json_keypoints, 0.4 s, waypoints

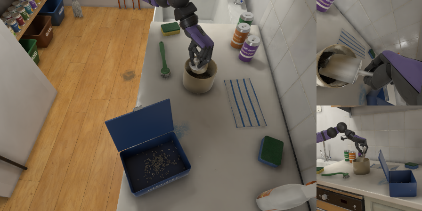R 517 425 170, 39 -12 -91, 37 93 3, 9, tips 13 34 122, 23 58 122, 6 57 122, -8 29 64, -17 31 57. Base. Camera 1048 345 710, -53 -7 -85, -10 99 -3
{"arm": {"points": [470.1, 439.5, 279.6, 511.3, 411.6, 169.4, 521.9, 438.7, 170.4], "thumb": [13.4, 33.7, 122.2], "index": [23.4, 58.0, 122.0], "middle": [6.1, 57.5, 122.4], "ring": [-8.1, 29.0, 63.8], "little": [-17.5, 30.8, 56.6]}, "base": [0.0, 0.0, 0.000]}

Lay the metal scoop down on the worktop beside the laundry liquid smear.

{"arm": {"points": [432.1, 451.9, 280.7, 491.5, 408.8, 185.3, 501.6, 426.1, 185.9], "thumb": [15.9, 54.7, 113.2], "index": [22.1, 49.7, 119.3], "middle": [5.7, 50.6, 119.2], "ring": [-7.7, 29.1, 63.2], "little": [-16.5, 30.4, 58.1]}, "base": [0.2, 0.0, 0.000]}
